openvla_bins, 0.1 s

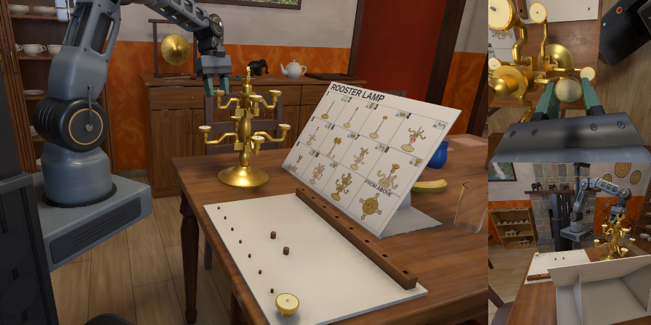R -81 -212 1043, 14 99 8, -87 16 -46, 38. Base. Camera 1211, 4 -94 -35

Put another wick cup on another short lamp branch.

128 128 128 128 127 128 142 128 128 128
